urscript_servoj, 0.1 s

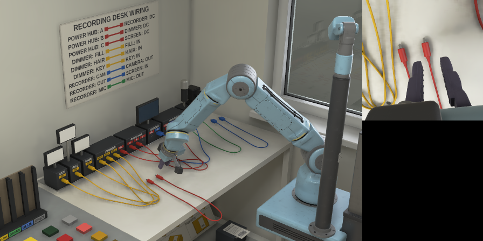R joints -42 41 -16 103 -28 19 56, 591 254 72, 46 -6 -89, -14 -99 0, 24. Torso joints 522. Base. Camera -686 1741 1155, 57 -71 -41, -78 -62 1
servoj([-0.7350, 0.7208, -0.2807, 1.7955, -0.4882, 0.3368, 0.9749])
rq_move(171)
set_torso([0.522])
set_base([0.000, 0.000, 0.0000])

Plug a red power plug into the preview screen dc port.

servoj([-0.7729, 0.7362, -0.3025, 1.8069, -0.4811, 0.3197, 1.0117])
set_base([0.000, 0.000, -0.0002])
